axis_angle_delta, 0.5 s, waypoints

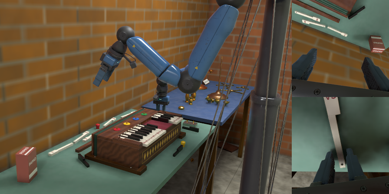R 434 -438 21, 0 0 -100, 100 -6 0, 27. L 584 217 368, 47 0 -88, 0 100 0, 94. Base. Camera 91 1489 677, 22 -94 -27, -97 -24 4

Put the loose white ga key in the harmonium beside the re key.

right position: 0.0 0.0 0.3; gripper: 0.0
